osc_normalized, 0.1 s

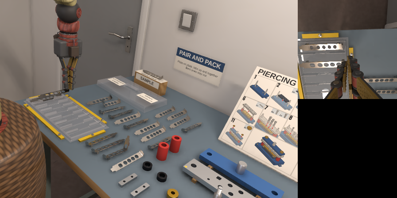R 431 228 67, 1 -1 -100, 100 2 1, 0. Base. Camera -69 -593 485, 70 57 -42, 68 -72 16

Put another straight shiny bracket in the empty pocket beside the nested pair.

[-0.010, 0.000, -0.013, 0.000, 0.000, 0.000, 1.00, 0.000, 0.000, 0.000]
